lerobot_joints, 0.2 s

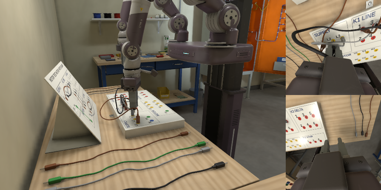R joints 19 36 -4 130 0 18 -20, 370 -295 1034, 1 0 -100, 2 -100 0, 30. L joints -5 50 12 102 -1 16 -24, 443 158 926, -1 1 -100, -49 -87 0, 12. Torso joints 835. Base. Camera 635 876 1210, -29 -90 -31, -95 32 -3
{"right_j1.pos": 18.9, "right_j2.pos": 35.9, "right_j3.pos": -4.4, "right_j4.pos": 130.3, "right_j5.pos": 0.1, "right_j6.pos": 17.8, "right_j7.pos": -20.3, "right_grip.pos": 32, "left_j1.pos": -4.6, "left_j2.pos": 50.3, "left_j3.pos": 12.1, "left_j4.pos": 102.3, "left_j5.pos": -0.8, "left_j6.pos": 15.8, "left_j7.pos": -23.9, "left_grip.pos": 12, "t1.pos": 835.0, "forward.pos": 0.0, "left.pos": 0.0, "turn_left.pos": 0.0}

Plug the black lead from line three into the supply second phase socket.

{"right_j1.pos": 19.4, "right_j2.pos": 36.2, "right_j3.pos": -4.5, "right_j4.pos": 129.8, "right_j5.pos": 0.4, "right_j6.pos": 17.8, "right_j7.pos": -20.0, "right_grip.pos": 32, "left_j1.pos": -4.6, "left_j2.pos": 50.7, "left_j3.pos": 12.2, "left_j4.pos": 102.0, "left_j5.pos": -0.8, "left_j6.pos": 15.6, "left_j7.pos": -23.9, "left_grip.pos": 0, "t1.pos": 835.0, "forward.pos": 0.1, "left.pos": -0.1, "turn_left.pos": 0.0}
